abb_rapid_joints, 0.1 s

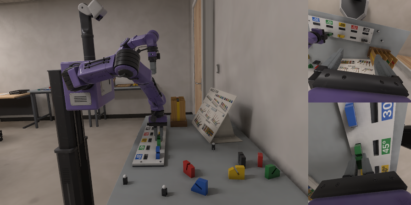R joints 106 28 50 111 75 64 150, 420 -99 69, 0 0 -100, -100 0 0, 18. L joints 153 47 56 116 98 109 -159, 387 176 407, 0 0 -100, 0 100 0, 94. Torso joints 819. Base. Camera 496 -1171 472, -8 98 -19, 100 8 -5
T_ROB_R: MoveAbsJ [106.1,27.8,49.6,111.3,75.5,63.9,149.9], vmax, fine, tool0;
T_ROB_R: g_MoveTo 17.6;
T_ROB_L: MoveAbsJ [153.4,47.1,55.9,116.4,97.5,108.6,-158.6], vmax, fine, tool0;
T_ROB_L: g_MoveTo 94.0;
Set_torso [819.0];
Set_base [0.0,0.0,0.0];

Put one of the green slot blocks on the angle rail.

T_ROB_R: MoveAbsJ [105.9,27.6,49.6,111.1,75.4,63.7,150.0], vmax, fine, tool0;
T_ROB_R: g_MoveTo 0.0;
